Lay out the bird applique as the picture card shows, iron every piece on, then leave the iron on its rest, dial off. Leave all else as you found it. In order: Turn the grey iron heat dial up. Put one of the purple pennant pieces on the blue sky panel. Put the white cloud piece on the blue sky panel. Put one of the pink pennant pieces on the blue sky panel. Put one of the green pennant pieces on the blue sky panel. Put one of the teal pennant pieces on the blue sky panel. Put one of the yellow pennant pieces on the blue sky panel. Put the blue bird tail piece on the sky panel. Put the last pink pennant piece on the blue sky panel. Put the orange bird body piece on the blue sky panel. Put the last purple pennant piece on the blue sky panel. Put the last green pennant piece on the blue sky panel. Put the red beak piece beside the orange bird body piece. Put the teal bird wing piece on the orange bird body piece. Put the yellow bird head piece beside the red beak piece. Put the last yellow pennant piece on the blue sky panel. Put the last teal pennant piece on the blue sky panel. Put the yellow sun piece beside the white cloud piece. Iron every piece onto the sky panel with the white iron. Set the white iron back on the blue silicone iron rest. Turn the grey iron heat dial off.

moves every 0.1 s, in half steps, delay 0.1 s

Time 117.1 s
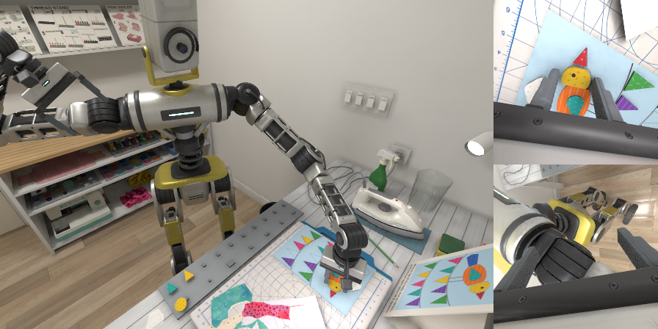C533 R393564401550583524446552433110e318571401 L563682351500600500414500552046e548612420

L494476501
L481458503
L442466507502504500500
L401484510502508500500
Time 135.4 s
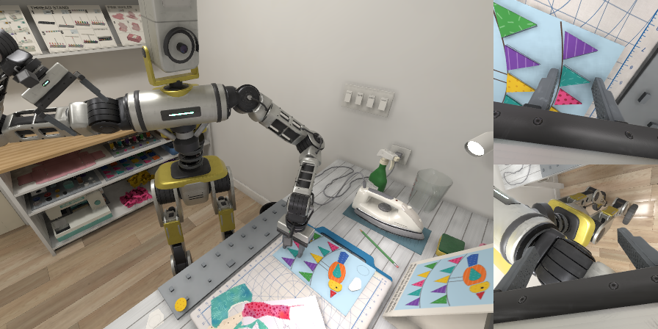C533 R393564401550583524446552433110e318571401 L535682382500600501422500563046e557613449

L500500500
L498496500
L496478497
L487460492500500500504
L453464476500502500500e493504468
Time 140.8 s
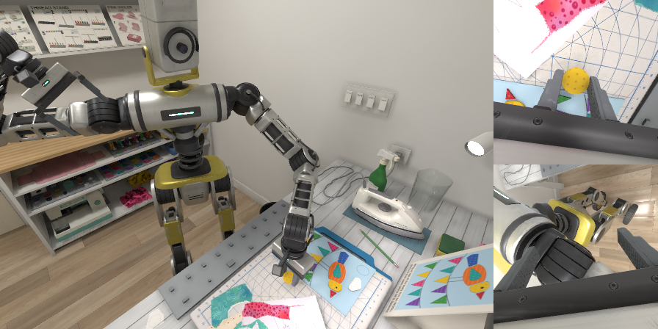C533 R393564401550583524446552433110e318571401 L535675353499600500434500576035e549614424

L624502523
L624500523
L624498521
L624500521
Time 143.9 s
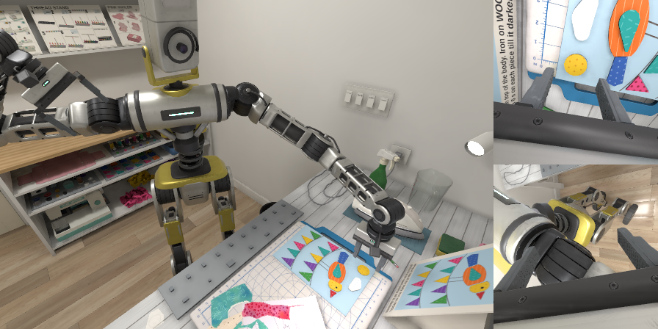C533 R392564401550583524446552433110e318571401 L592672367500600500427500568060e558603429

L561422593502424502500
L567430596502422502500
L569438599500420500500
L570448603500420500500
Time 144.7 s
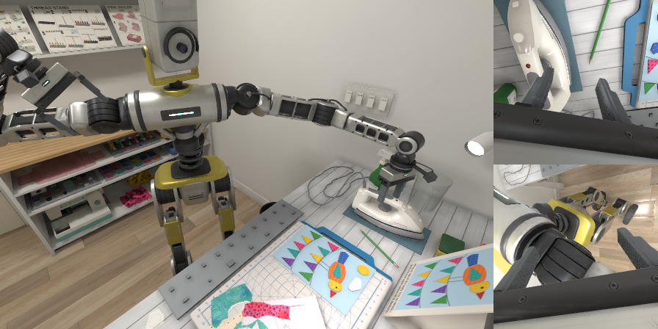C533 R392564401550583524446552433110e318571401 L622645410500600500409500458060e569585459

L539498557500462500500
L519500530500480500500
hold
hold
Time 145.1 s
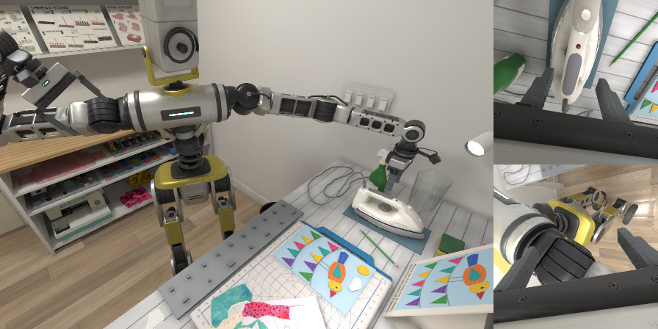C533 R393564401550583524446552433110e318571401 L631644424500600500428500431060e569583461

hold
hold
L505526497
L509554495500502500500
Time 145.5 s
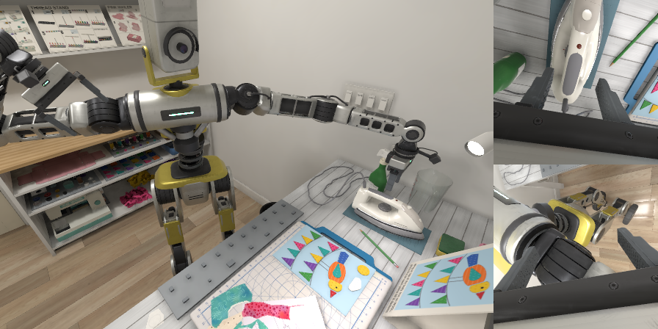C533 R392564401550583524446552433110e318571401 L631644424500600500428500431060e569585459

L509576493
L507586497500502498500
L502578498
L502560500
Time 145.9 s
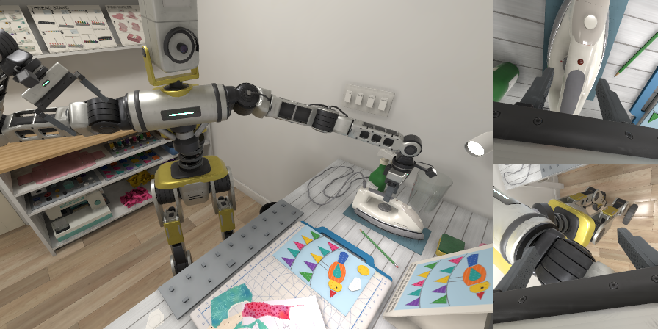C533 R393564401550583524446552433110e318571401 L632659423500600500427500432060e568591452

L500534500
L500510500500500500460
L500500500500500500460
L500500500500500500460
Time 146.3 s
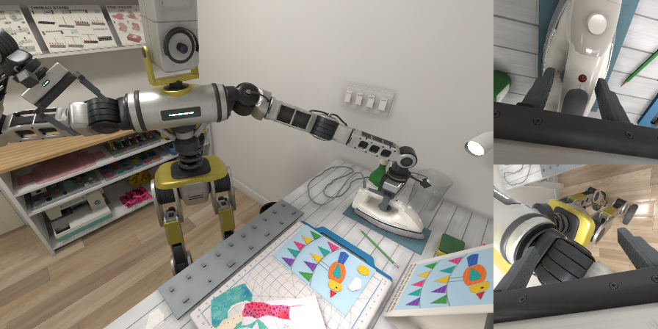C533 R393564401550583524446552433110e318571401 L632668423500600500427500432042e566594445

L502500500500500500490
L502496500500500500490
L502480500500500500490
L502454500
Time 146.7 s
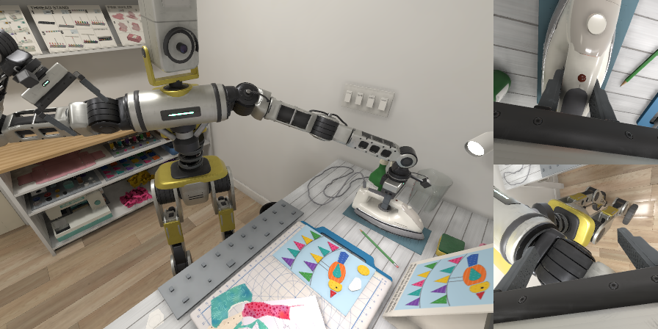C533 R392564401550583524446552433110e318571401 L632668423500600500427500432034e566594445

L500412500
R494502501500500500500 L492374499500502498500
R496502501 L473368491500506498500e512432575
L450382482498514500500e506428572
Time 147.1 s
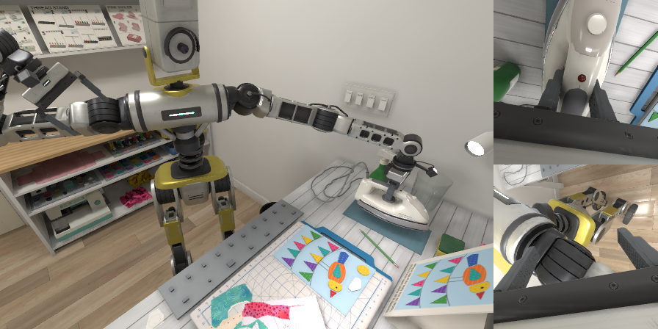C533 R393564401550583524446551433110e318571401 L632652422500600501426501432034e568588456

L424414471500536502500e502422563
L405442462500558500500
L388470457500566500500
L376486453500566502500
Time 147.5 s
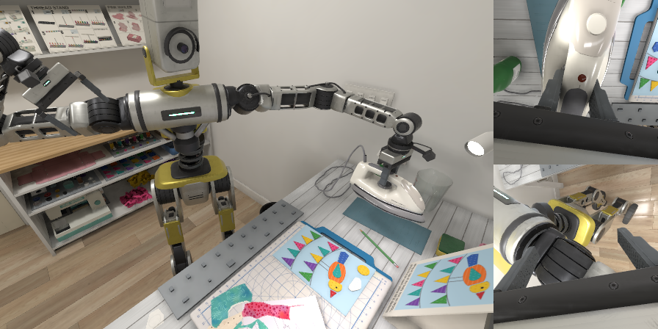C533 R393564401549583524446551433110e318571401 L614634415501600500408501460034e568568472

L372492452500564502500
L374494452500564502500
L376494451500564502500
L377494449500564500500
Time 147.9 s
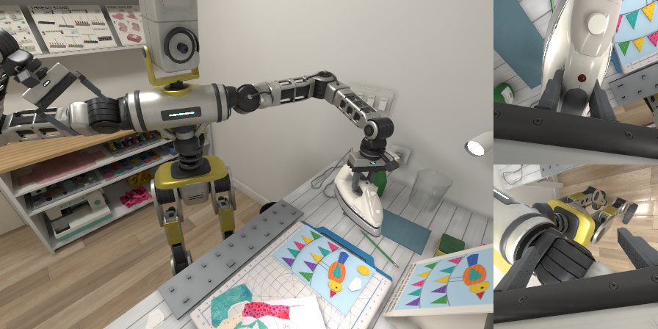C533 R393564401549583524446551433110e318571401 L590634406501600500400501503034e567564473

R498500500 L376496451498566500500
L378500451498566502500
L392514455500564502500
L407536462500558502500
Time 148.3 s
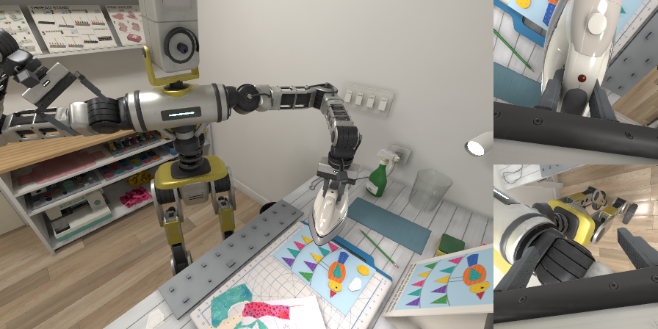C533 R393564401549583524446551433110e318571401 L562635396501600500414501551034e569576467

L431566474500536502500
L454584484
L477574494500500500500
L492548499
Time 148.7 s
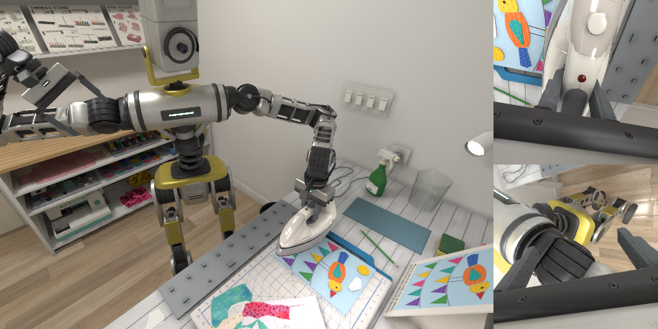C533 R393564401550583524446551433110e318571401 L547649389500600500432500573034e567592459

L500518500
L500500500
L498492500
hold
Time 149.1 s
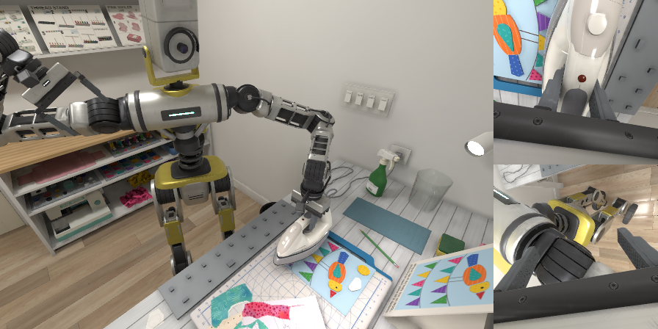C533 R393564401550583524446551433110e318571401 L546657389500600500432500573034e566596458

hold
hold
L500512500
L500530500
L498530502
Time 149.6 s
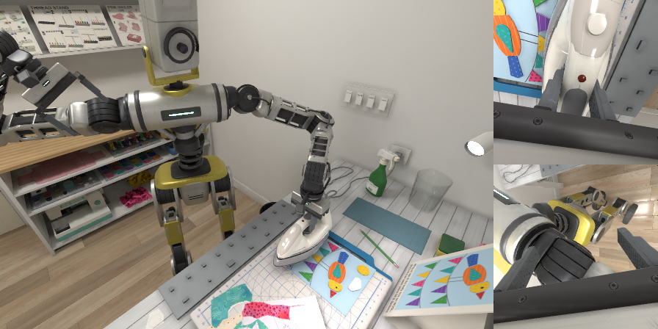C533 R393564401550583524446551433110e318571401 L546661389500600500432500573034e565597458

L498516500
L500506502
hold
hold
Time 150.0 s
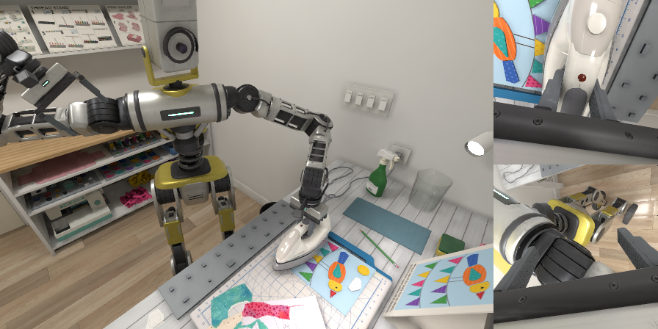C533 R392564401550583524446551433110e318571401 L545663388500600499432501573034e565598457

hold
hold
hold
hold
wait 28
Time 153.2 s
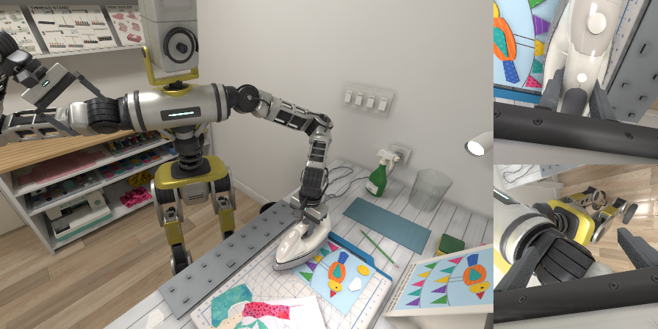C533 R392564401550583524446551433110e318571401 L545663388500600499432501573034e565598457

hold
hold
hold
hold
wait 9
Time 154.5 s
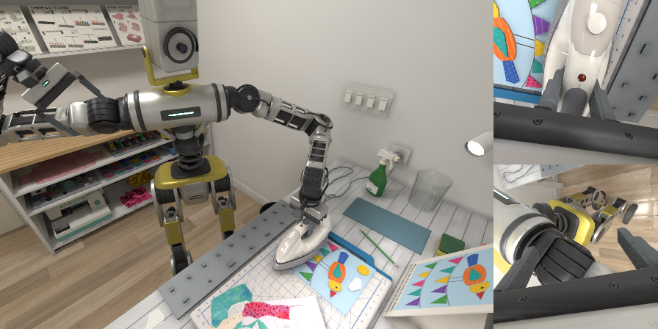C533 R392564401550583524446551433110e318571401 L545663388500600499432501573034e565598457

hold
hold
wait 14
L506486503
L509470497
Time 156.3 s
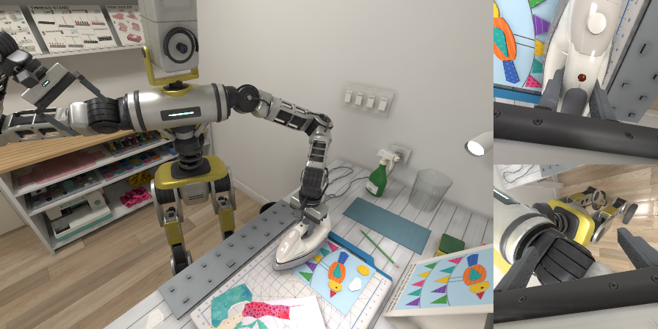C533 R392564401550583524446551433110e318571401 L545663388500600499432501573034e565598457

L525466470
L540478446
L537500447
L524516467
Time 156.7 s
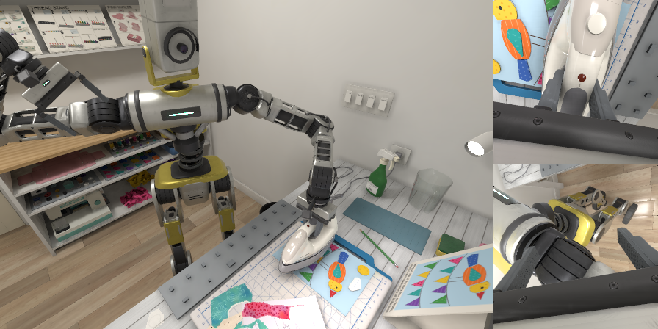C533 R393564401550583524446551433110e318571401 L551659382500600500432500573034e565600453

L511518486
L503510496
L500502502
L500502502
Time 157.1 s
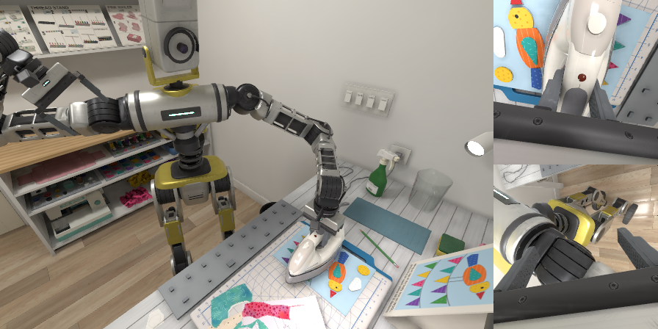C533 R392564401550583524446551433110e318571401 L554663378500600500432500573034e563603449

hold
hold
hold
hold
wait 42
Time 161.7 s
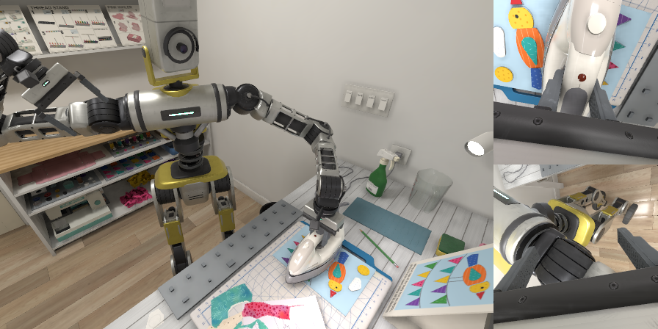C533 R392564401550583524446551433110e318571401 L554663378500600499432501573034e563603449

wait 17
L502484500
L507466495
L532460467
L556468443
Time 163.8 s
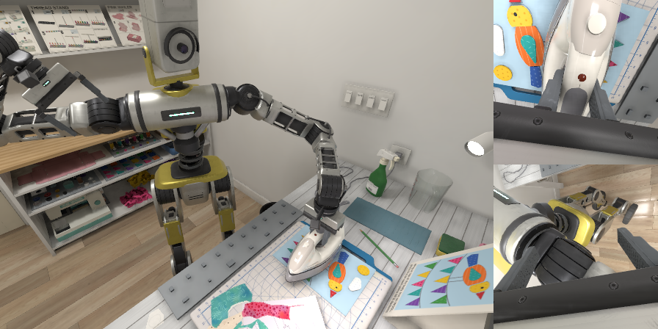C533 R393564401549583524446551433110e318571401 L555661378500600501432499573034e563602449

L568482432
L568490434
L553502448
L535512463
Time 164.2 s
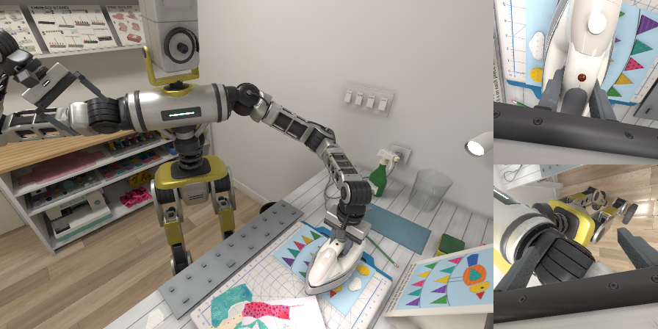C533 R393564401549583524446551433110e318571401 L570659363500600501432499573034e560603434

L517516483
L505510493
hold
hold
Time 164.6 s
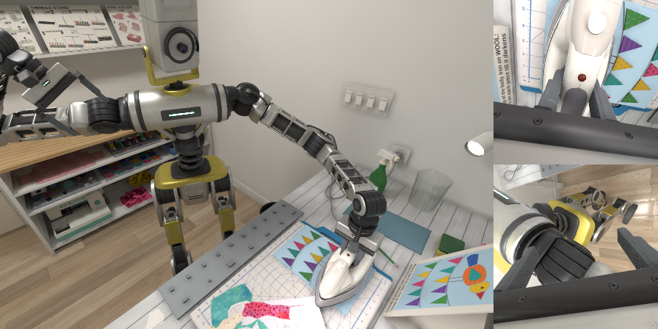C533 R393564401550583524446551433110e318571401 L573663360500600500432500573034e559604431

hold
L500502500
hold
hold
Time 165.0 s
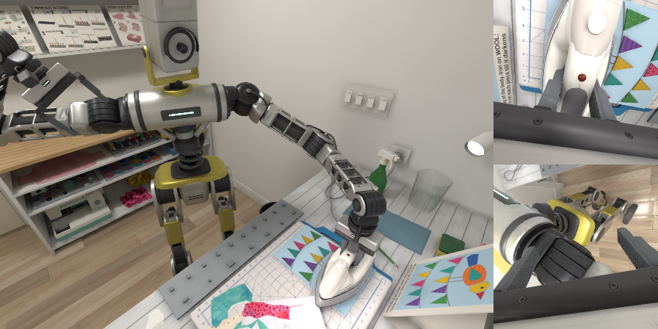C533 R392564401550583524446551433110e318571401 L573663360500600500432500573034e559604431

hold
hold
hold
hold
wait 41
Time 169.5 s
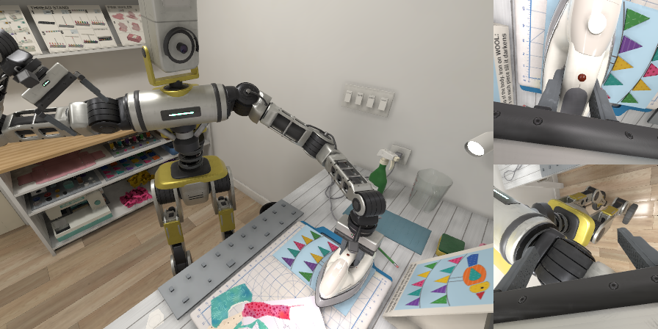C533 R392564401550583524446551433110e318571401 L573663360500600500432500573034e559604431

hold
hold
hold
hold
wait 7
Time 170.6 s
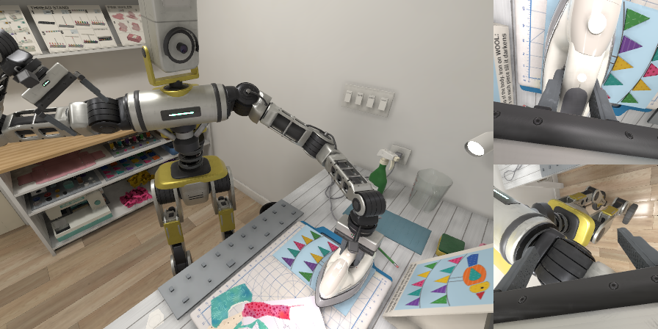C533 R392564401550583524446551433110e318571401 L573663360500600500432500573034e559604431

hold
hold
L500476498
L502446500
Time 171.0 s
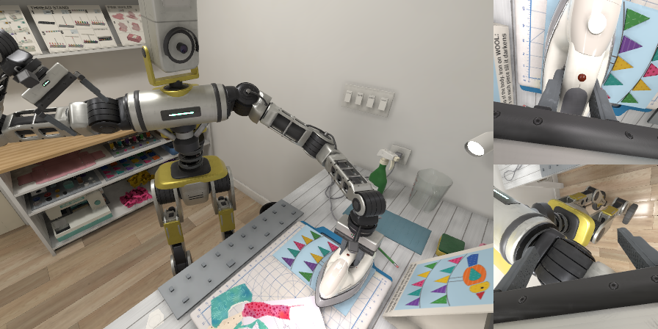C533 R392564401550583524446551433110e318571401 L573662360500600500432500573034e559604431

L508400503
L514372513498496500500
L533384532498478500500
L554412554498458500500
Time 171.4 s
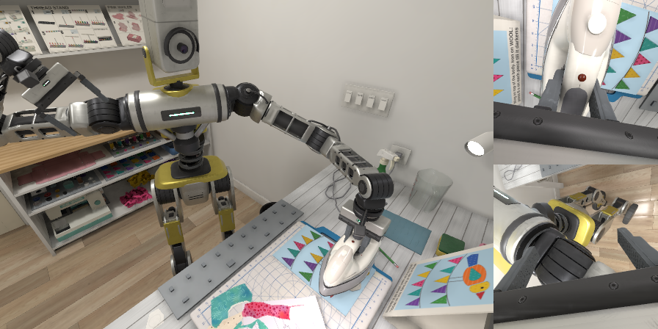C533 R393564401550583524446551433110e318571401 L574646362500600500431500572034e562598432

L572448577500442500500
L582472589500434498500
L589488596502430498500
L591490598500430500500
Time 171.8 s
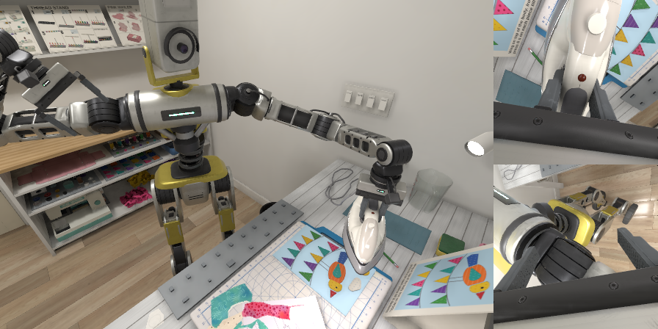C533 R393564401550583524446551433110e318571401 L589635377500600500408500538034e567592445

L593492599500432500500
L593494599502432498500
L591496598502430498500
L585500595500430498500
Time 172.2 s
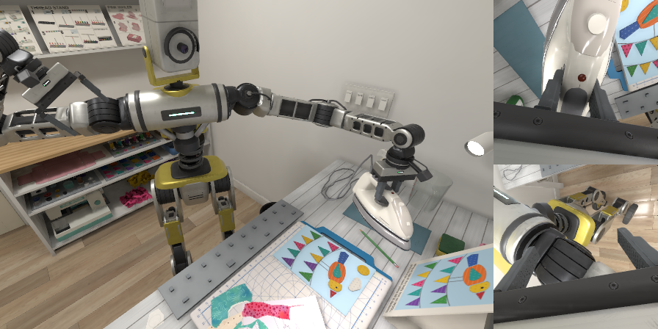C533 R393564401550583524446551433110e318571401 L610635399500600500401500485034e569585458

L575514584502432498500
L562530567502438500500
L545550548500462500500
L531564534500486500500
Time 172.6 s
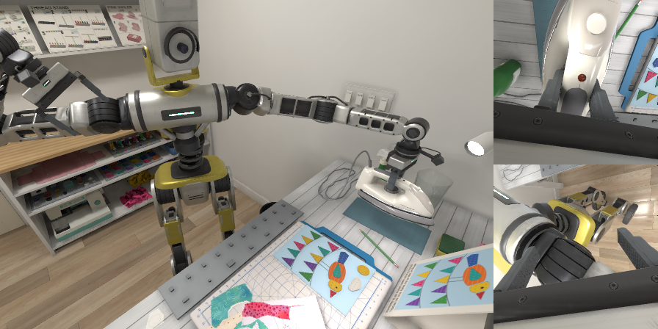C533 R393564401550583524446551433110e318571401 L628640417500600500423500437034e569584460

L517576521
L507578509
L500568502
L496554499
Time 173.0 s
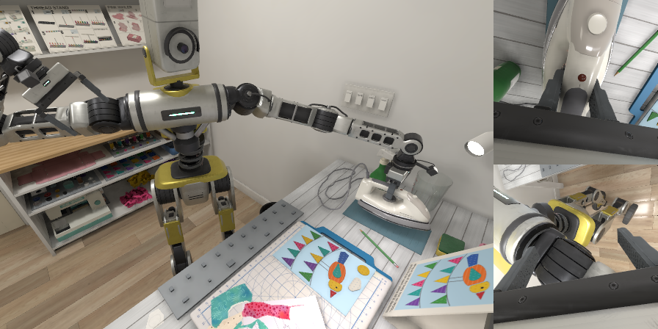C533 R393564401550583524446551433110e318571401 L633659423500600500427500431034e567593451

L496534497
L498518498
L500504498
hold
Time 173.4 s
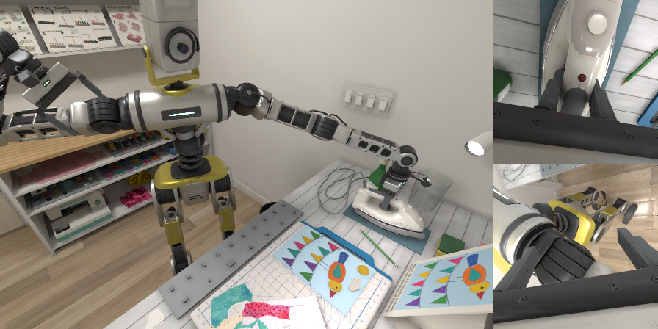C533 R393564401550583524446551433110e318571401 L633667423500600500427500432034e566594445

hold
L498506498500502498521
hold
L498502500500500500500
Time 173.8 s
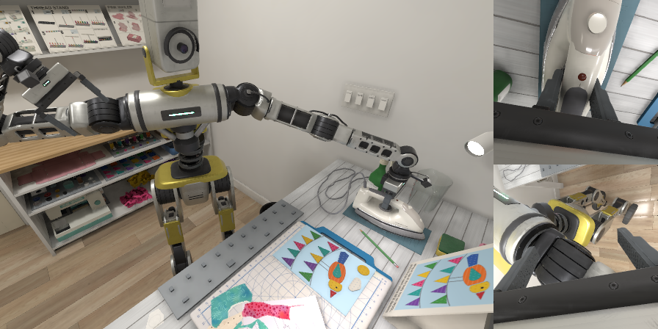C533 R393564401550583524446551433110e318571401 L633667423500600500427500432051e566594445

hold
L500502500500498500500
L498506500500480500500
L498512500500462500500
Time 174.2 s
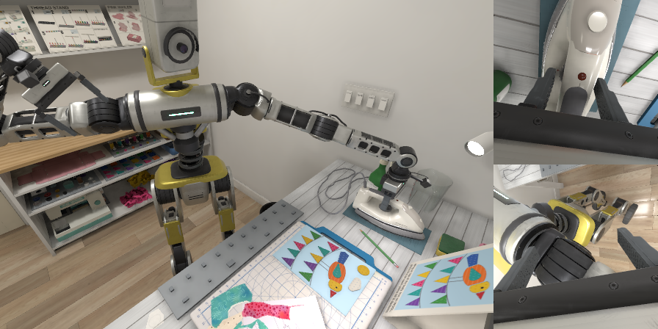C533 R392564401550583524446551433110e318571401 L632668423501600500429500430055e566595445

L500514500500454500500
L500512498500456500500e499492459
L500506500500474500500
L498502498500492500486
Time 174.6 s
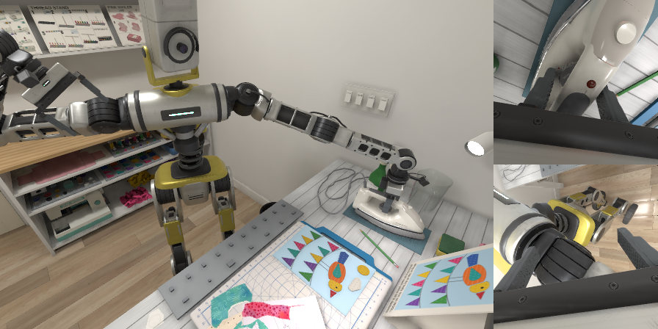C533 R393564401550583524446551433110e318571401 L632670423501600500452500412055e565594440

hold
hold
hold
L498500498500508500500
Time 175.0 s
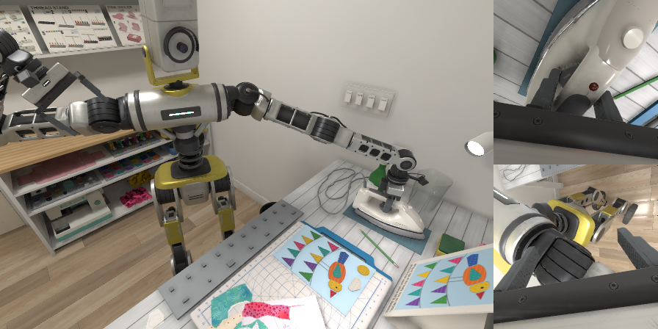C533 R393564401550583524446551433110e318571401 L632671423501600500456501410045e565594440

L498500498500542500494
L500500498500576500500
L500500498500592500500
L498500498500588500500
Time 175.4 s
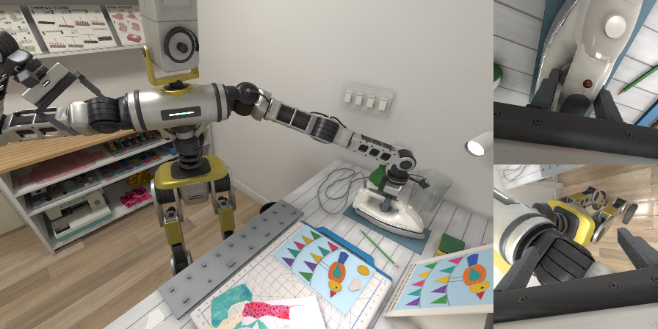C533 R393564401550583524446551433110e318571401 L632671423501600500431501428045e565595441

L498500498500554500500
L498500498500520500510
hold
hold
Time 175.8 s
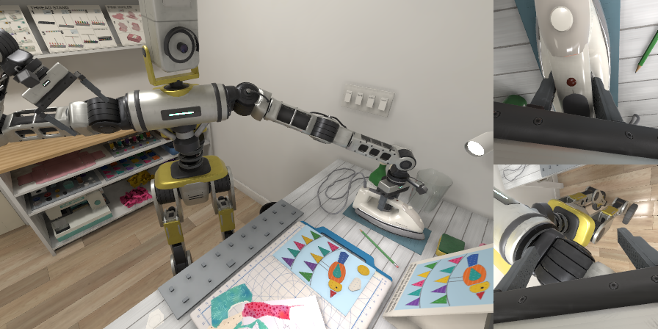C533 R393564401550583524446551433110e318571401 L632671423500600500407500463054e565595442

hold
L502500500500492500500
L502500500500460500500
L500500500500424500500e502496488
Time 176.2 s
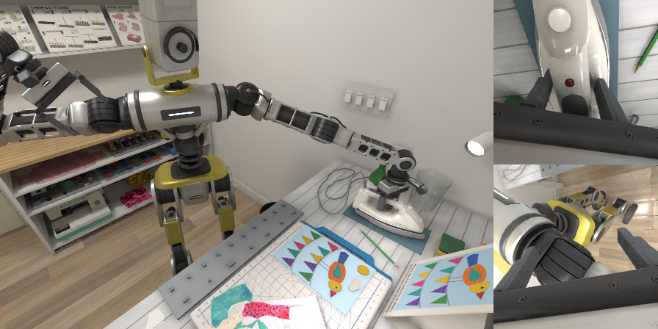C533 R392564401550583524446551433110e318571401 L632671423501600500410500457055e565594440

L500500500502408500500
L500500500500412500500e503498494
L500500500500446500500
L500500502500482500486
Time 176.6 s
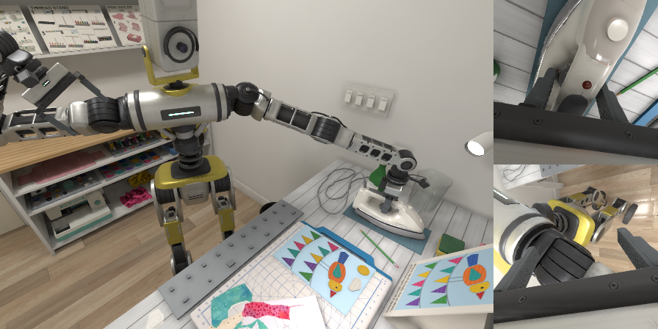C533 R392564401550583524446551433110e318571401 L632671422500600500449501414055e565594438

hold
hold
hold
L500500498500508500500
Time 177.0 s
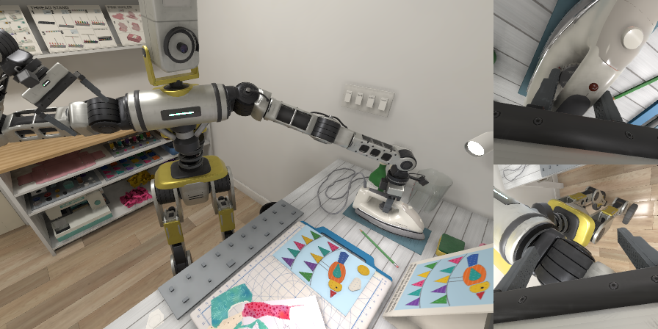C533 R393564401550583524446551433110e318571401 L632671423500600500456501410044e565594439

L500500498500540500495
L500500498500576500500
L500500498500592500500
L500500498500588500500
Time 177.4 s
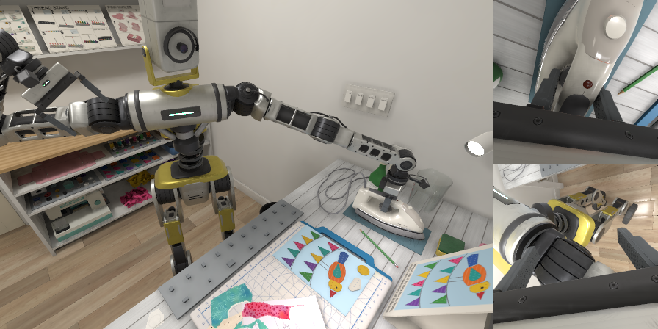C533 R393564401550583524446551433110e318571401 L632671423501600500431501427044e565594440

L500500498500556500500
L498500498500520500511
hold
hold
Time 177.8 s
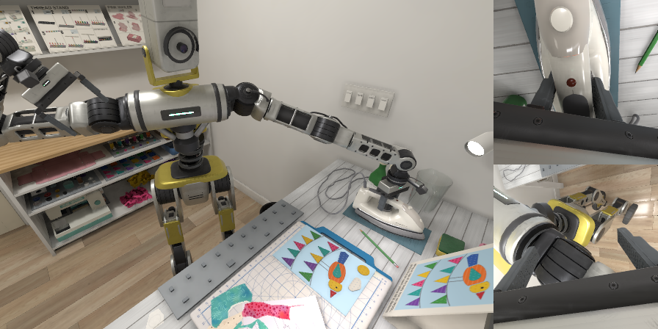C533 R393564401550583524446551433110e318571401 L632671423500600500407500462055e565594440

hold
L502500502500494500500
L502500502500460500500e501498496
L500500500500424500500e501498496
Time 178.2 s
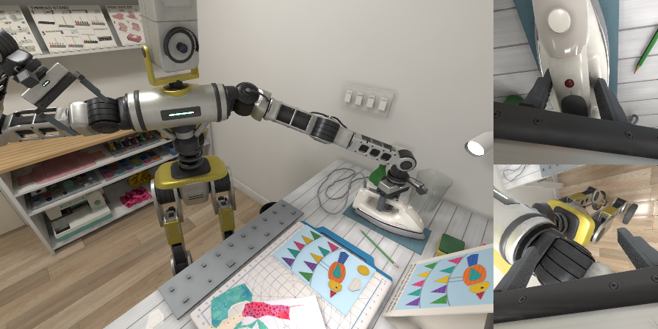C533 R392564401550583524446551433110e318571401 L632671423500600500408500461055e565594440

L500498500500410500500
L500500500500414500500e499498494
L500500498500446500500
L500500500500482500486
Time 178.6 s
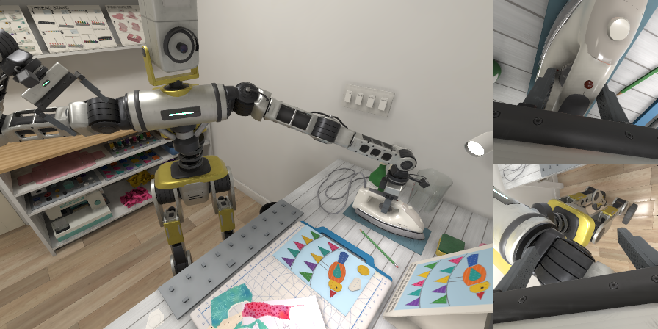C533 R392564401550583524446551433110e318571401 L632671423500600500448500415055e565593438

hold
L498500498500500500500
L498500500500500500495
L498500500500506500500
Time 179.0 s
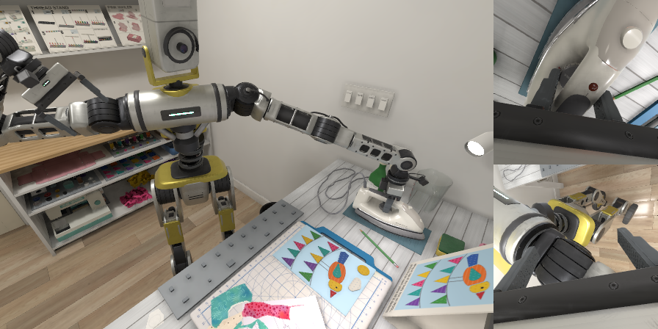C533 R392564401550583524446551433110e318571401 L632671423500600501455501411045e565593438

L498500500500540500500
L498500500500576500500e504502503
L500500498500592500500
L498500498500588500500
